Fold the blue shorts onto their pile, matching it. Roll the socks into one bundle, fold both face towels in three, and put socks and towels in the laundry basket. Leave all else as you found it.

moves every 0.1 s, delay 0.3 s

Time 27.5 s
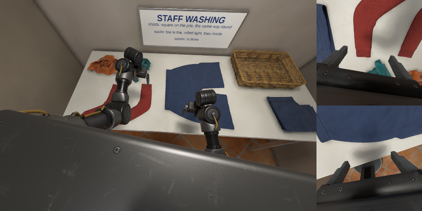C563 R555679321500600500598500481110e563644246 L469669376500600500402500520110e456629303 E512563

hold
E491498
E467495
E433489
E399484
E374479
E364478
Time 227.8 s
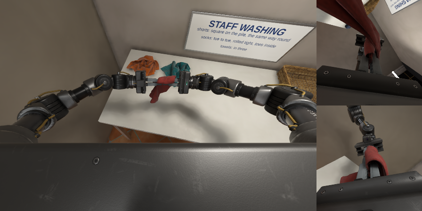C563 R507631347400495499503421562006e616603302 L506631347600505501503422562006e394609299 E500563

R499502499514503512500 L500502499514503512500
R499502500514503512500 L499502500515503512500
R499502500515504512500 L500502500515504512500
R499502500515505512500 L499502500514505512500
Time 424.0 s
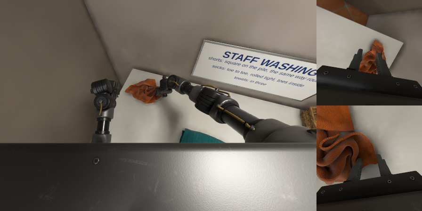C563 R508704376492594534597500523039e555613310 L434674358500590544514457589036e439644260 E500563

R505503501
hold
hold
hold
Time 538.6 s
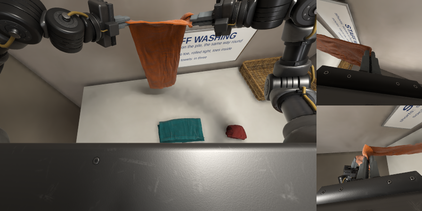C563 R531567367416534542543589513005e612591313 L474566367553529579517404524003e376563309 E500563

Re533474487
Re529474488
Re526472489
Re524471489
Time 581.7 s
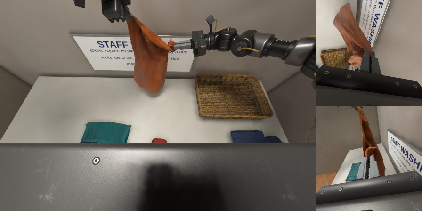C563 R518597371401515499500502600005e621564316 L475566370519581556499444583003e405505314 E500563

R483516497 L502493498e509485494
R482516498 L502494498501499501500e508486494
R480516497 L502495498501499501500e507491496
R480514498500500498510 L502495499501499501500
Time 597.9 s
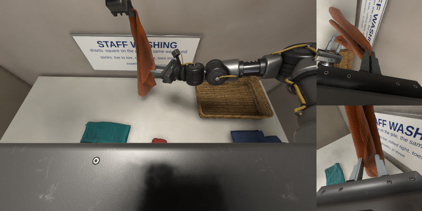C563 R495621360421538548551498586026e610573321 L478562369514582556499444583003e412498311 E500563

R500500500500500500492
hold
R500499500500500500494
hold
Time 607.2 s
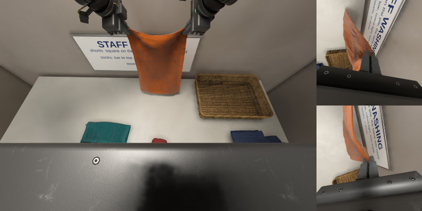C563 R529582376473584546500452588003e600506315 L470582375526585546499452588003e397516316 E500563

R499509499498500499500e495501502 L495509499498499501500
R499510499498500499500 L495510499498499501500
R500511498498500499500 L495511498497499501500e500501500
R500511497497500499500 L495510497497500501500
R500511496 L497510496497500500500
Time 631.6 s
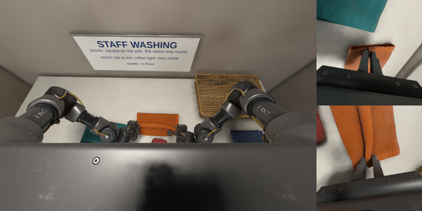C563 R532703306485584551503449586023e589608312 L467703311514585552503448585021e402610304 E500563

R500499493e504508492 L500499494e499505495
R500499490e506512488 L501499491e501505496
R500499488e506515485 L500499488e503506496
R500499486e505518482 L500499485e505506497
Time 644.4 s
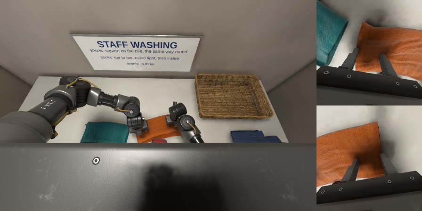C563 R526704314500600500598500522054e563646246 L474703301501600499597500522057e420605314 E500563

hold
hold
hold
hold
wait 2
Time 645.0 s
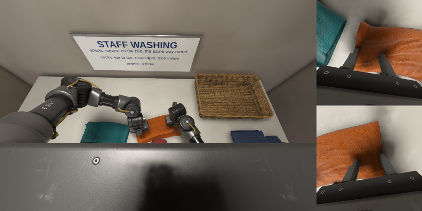C563 R526704314499600500598500522054e563646246 L474704301501600499597500522054e420605314 E500563

R500500501
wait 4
R500502500 L500502500
R500503500 L500503500
R500504500 L500504500
R500503500 L500503500
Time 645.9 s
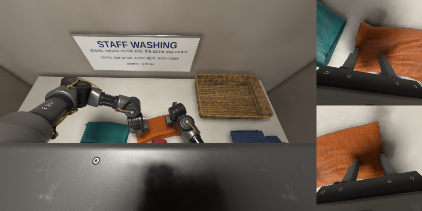C563 R526704315499600500598500522054e563646246 L474704302501600499597500522054e420605314 E500563

R500503500 L500503500
R500503500 L500503500
R500503500 L500504500
hold
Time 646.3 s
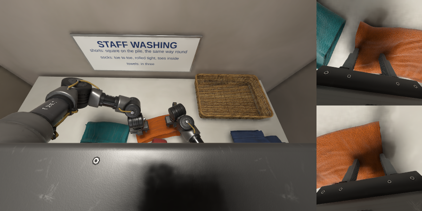C563 R526705315500600500598500522054e563646246 L474705302501600499598500522054e420606314 E500563

R500502500
R500503500 L500502500
hold
R500503500500500500495 L500503500500501500496
hold
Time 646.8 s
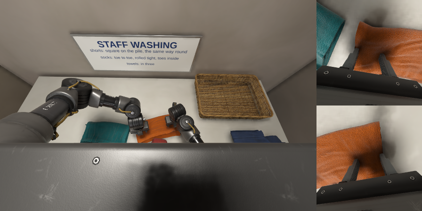C563 R526706315499600500598500522054e563646246 L474706302501600500597500522054e420606314 E500563

R499503499500500500492 L501503500500500500492
R498503499 L502502500
R498503499499500500495 L502503500500500501495
R498503499
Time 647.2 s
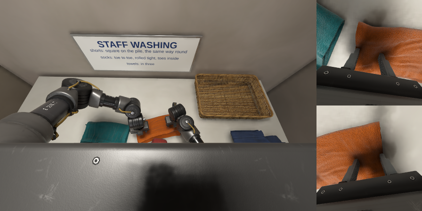C563 R526706315499600501598501522047e563646247 L474706302501600500598499522046e420606314 E500563

R498503499500500500496 L501503500500500500496
R498503499 L502503501
R498503499500500499496 L502503500500500500496
R497503499
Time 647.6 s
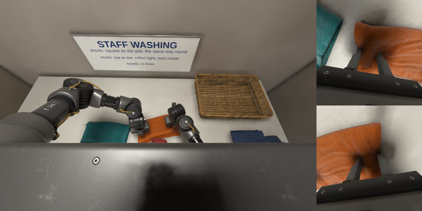C563 R525706315499600500598501522038e562646247 L475706302500600500598500522038e422606314 E500563

R498504499499500500495 L502503500499500500496
R498503499 L502503501499500500500
R498503499499500500496 L502503501500500500495
L503503501
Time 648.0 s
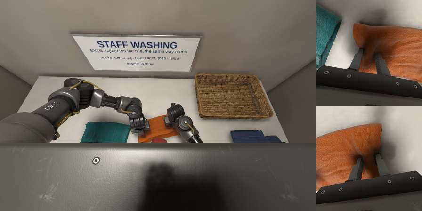C563 R524706315500600501598500522030e563646247 L476706302501600500598499522031e422606314 E500563

R498504500500500500495 L502503500500500500496
R498503500500500500500 L503503500
R498503499500500500495 L502503500499500500495
L503503500
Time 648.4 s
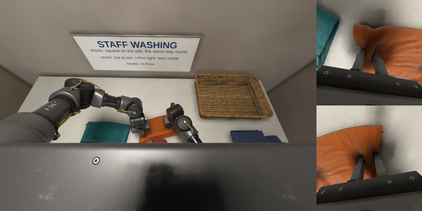C563 R523706314500600500598500522023e562646247 L477706303501600500598499522023e423606314 E500563

R499504499500500500495 L503503501500500500495
R498503499
R498503499499500500493 L503503501500500500493
hold
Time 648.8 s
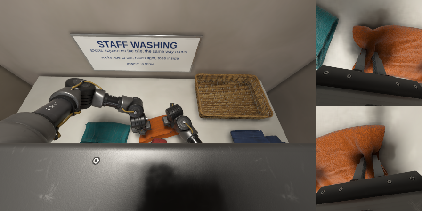C563 R522706314499600500598500522017e562646247 L477706303501600499598499522016e424606314 E500563

R499504500 L501503500500500500495
R500504500500500500500
R500503500500500500494
hold
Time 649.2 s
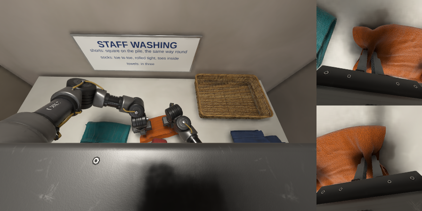C563 R522706314500600500598500522014e562646248 L478706303501600500598500522011e424607314 E500563

L501503500499500500496
hold
hold
hold
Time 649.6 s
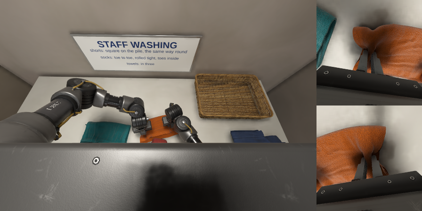C563 R522706314500600500597500522014e562646248 L478706303500600500598500522010e425607314 E500563

R500499501499500501500 L500498501500499499500
R499494502499500502500 L500493502501499498500
R499490503499499503500 L500490503501499497500
R499488503500499503492 L500488503501499497500
R499487502500499503500 L500487503501499497500
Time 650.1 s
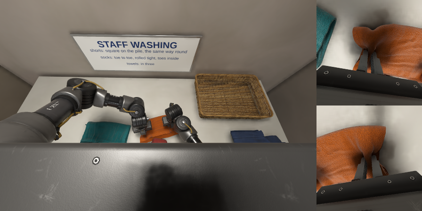C563 R522705314499600500597501522014e561646247 L478705303501600500598499522010e423606315 E500563

R500488502499500503500 L499487503501499497500
R500487502499500503495 L499487503501499497500
R500487503499499502500 L500487503500499497500
R499487503499499502495 L500487502500499497500
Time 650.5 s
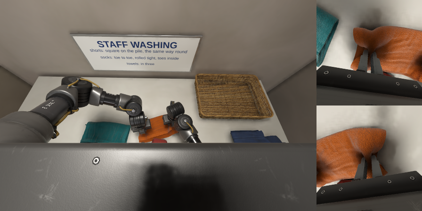C563 R521701315495600499597505523013e558646245 L478701304505600501597495523010e420603315 E500563

R500488503499499502500 L500487502501499497497
R500488502499499503500 L500487502501500497497
R499488502500499503500 L500488502501500497497
R500492501 L499493502500499498497
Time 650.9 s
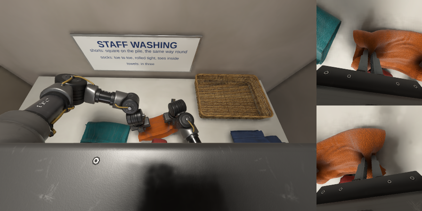C563 R521696316492600497597509524013e555645245 L478696305509600502596491525009e416601316 E500563

L500497501500499499497
L500499500500500500497
L501500500500500500497
L501500500500500500497
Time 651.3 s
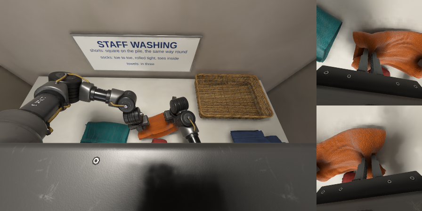C563 R521692317489599497596512525013e553645245 L478692305512599503596488525009e413599316 E500563

L500500500500500500497
L500500500500500500497
hold
L500500500500500500497
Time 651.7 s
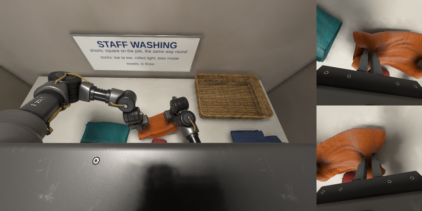C563 R521692316489599497596512525013e553645245 L478692305512599503596488525009e414599316 E500563

hold
L500500500500500500497
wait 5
Re503500502
Re506501504
Re508501506
R500499501e508501505 L500499500501500499500
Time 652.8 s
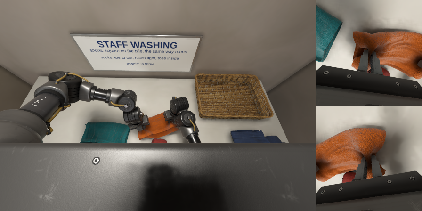C563 R521692316489599497596512525013e553645245 L478692306511599503596488526009e414599316 E500563

R501494503503500501500e509501503 L502494503504500499500
R503489506506500501500e510501499 L503490505507501500497
R504486508508500501500e509501497 L505486508509501500497
R504486509508500501500 L505486508509500500497
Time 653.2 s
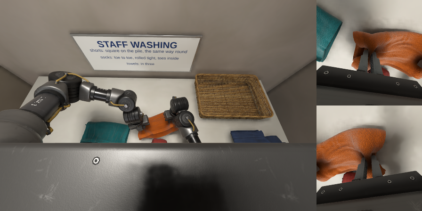C563 R521692317489599497596512525013e556646247 L478692306512599504596488525009e413599316 E500563

R504487510508500501500 L505486509508500500497
R504487511508500501500 L504487510508500501497
R504486512508500501500 L504486512508500501497
R504486512507500501500 L504486512507500500497
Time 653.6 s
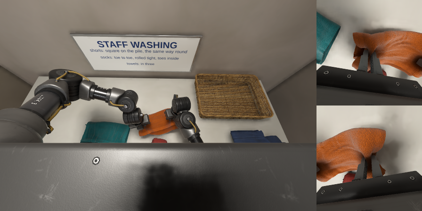C563 R522687320487599507596511526013e559646246 L479687309512598514596485524009e416597318 E500563

R504485513507500501500 L504486512507500500497
R504485514507500501500 L504485512507500500497
R504485515506499502500 L505485513507500501497e516486510
R505485515506499502500 L505485514507500501497e518480513
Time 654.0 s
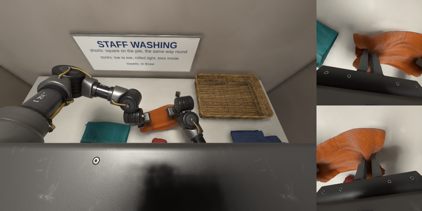C563 R524682324486598517596509527013e562646246 L481681313511597524596484522009e419594321 E500563

R504485516506499501500 L505485516507500501497e519477513
R505485517506500501500 L504485516506500500497e513479510
R504485519506500501500 L505484517506500500497e511482508
R504484519506500501500 L504485517506500500497e513480508
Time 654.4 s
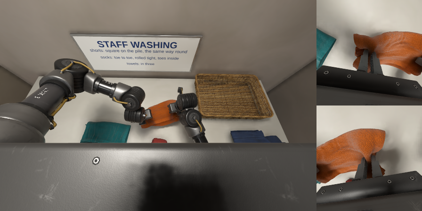C563 R526676330483595525595509529013e561646248 L483676318510594533596483521009e426587325 E500563

R504484520506499501500 L504484518506500501497e516477509
R505484521506499501500 L505484520505500501497e513477508
R504484522505499501500 L505483521505500501497
R504484523505499501500 L505484522505499500497
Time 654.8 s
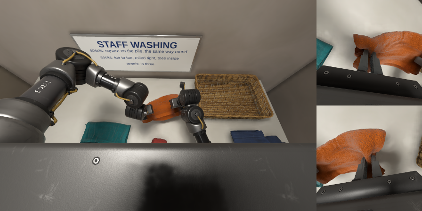C563 R527670337482593532595508530013e560645251 L484670325510591540596481519009e431579328 E500563

R504484524505499501500 L505483522506499500497
R504484525505499501500 L505483523505499500497
R504483526505499501500 L505482523505500500497
R505484524504499501500 L504485522504500500497
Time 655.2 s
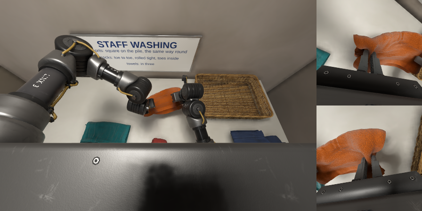C563 R529664346480590538595508532013e555644256 L486664333508588546596481519008e433573330 E500563

R503490515503500501500 L503490515503500500497
L501496506501500500497
R500499500 L500499500501500500497
L500499499501500500497
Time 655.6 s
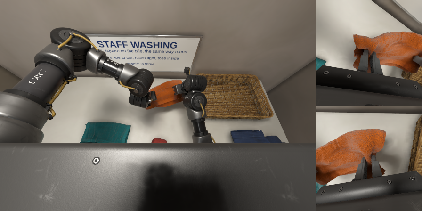C563 R530658356478588543594507533013e551642263 L488657342508586551596480519008e434569331 E500563

L500500499500500500497
L500500499500500500497
L500500500
hold
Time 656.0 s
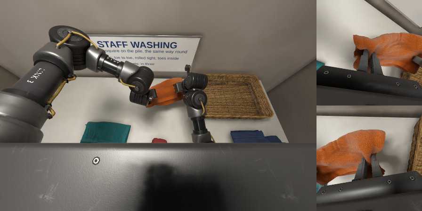C563 R530657356478587543594507533013e551642263 L488657343507585552596480519008e434569331 E500563

hold
hold
hold
hold
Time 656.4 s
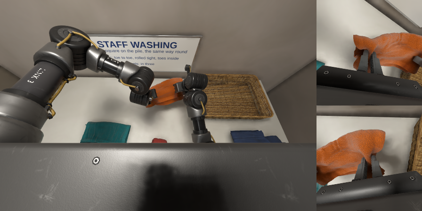C563 R530657356478587543594507533013e551642263 L488657342507585552596480519008e434569331 E500563

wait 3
Re504500503
Re507500505
Re509500507
Re509499507
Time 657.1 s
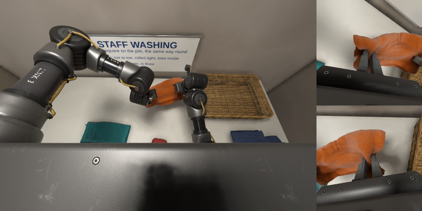C563 R530657356478587543594507533013e551642263 L488657342507585552596480519008e434569331 E500563

hold
hold
R500500500
hold
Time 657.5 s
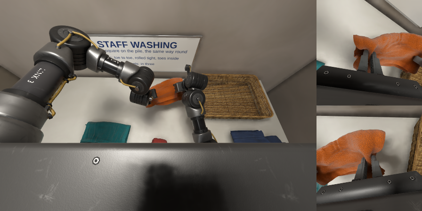C563 R530657356478587543594507533013e554642265 L488657342507585552596480519008e434569331 E500563

hold
B498500500
B490500500
B478500500
B465500499
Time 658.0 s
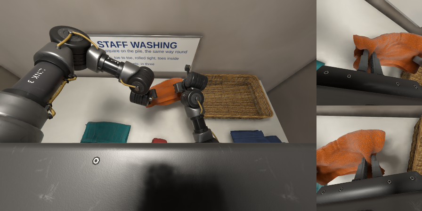C563 R530657356478587543594507533013e555642265 L488657342507585552596480519008e434569331 E500563

B453500498
B443500498
B438500499
B435500499
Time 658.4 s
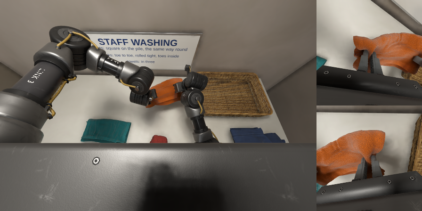C563 R530658356478588543594507533013e555642260 L488657342507586551596481519008e434569326 E500563

B435500499
B438500499
B444500499
B453500500
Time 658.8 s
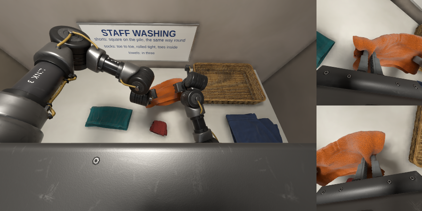C563 R530657356478587543594507533013e555642262 L488657343507585552596480519008e434569328 E500563

L500501502500501500497 B464500500
L500501503499501500497 B477500500
L500502504499500500497 B490500499
L500502504499500500497 B498500497
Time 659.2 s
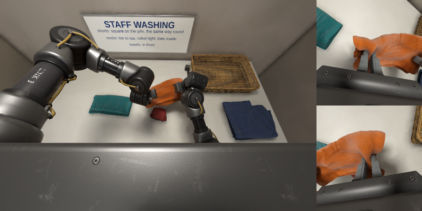C563 R530657357478587544594507533013e555642265 L488657343507585552596480519008e434569331 E500563

B502500491
L500501501500500500497 B502500482
L501499499501500500497 B502500473
R502499498 L502498498501500500497 B502500465
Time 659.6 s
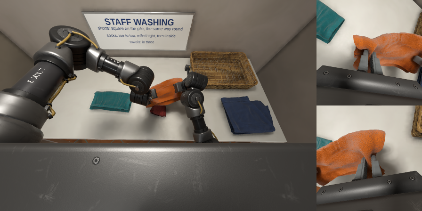C563 R530657356478587543594507533013e555642265 L488657342507586551596481519008e435569331 E500563

L502499499500501500497 B503500458
L501500500500501500497 B504500451
L500501501500501500497 B505500444
R501500500 L501500501500500500497 B505500438
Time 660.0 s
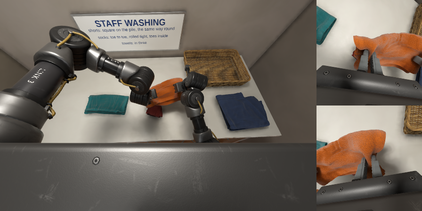C563 R531657356478587543594507533013e555642265 L488657343507585552596481519008e436569333 E500563

L501499500500500500497 B505500433
L502499499500500500497 B505500428
L501499498501501500497 B506500423
L501500499500501500497 B507500419
